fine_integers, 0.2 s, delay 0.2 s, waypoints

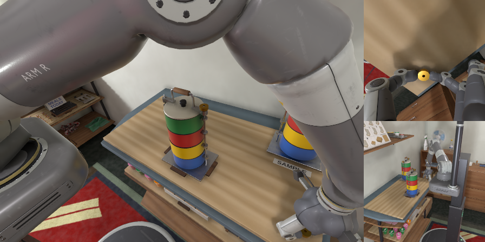R 418 -523 23, 0 0 -100, 67 -74 0, 23, tips 0 -26 157, 30 111 168, 0 20 159, -30 110 169. Base. Camera 115 -411 582, 58 52 -62, 60 -79 -11
41796,-52251,2274,-29286,-11276,37,2260,0,-2579,15733,3035,11074,16837,0,2011,15913,-3034,10965,16911,0,0,0

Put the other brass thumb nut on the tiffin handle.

41496,-51851,3274,-29332,-11146,-42,543,0,-1360,15233,3034,10796,16986,0,299,15114,-3034,10201,17297,-15,-1,-5
